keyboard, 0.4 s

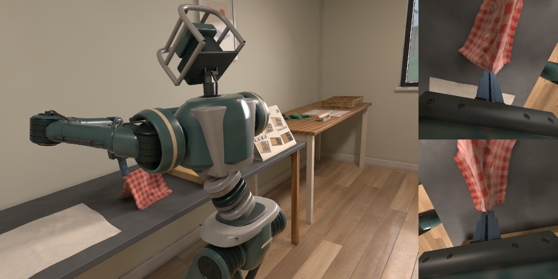R -270 387 1173, -4 100 -4, -74 0 67, 3. L -382 387 1062, 4 100 5, 74 0 -67, 2. Base. Camera 1336, -2 25 97, 100 8 0

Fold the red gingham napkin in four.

R> a4 r54 w5 e1 x1 L> a2 r55 w2 e1
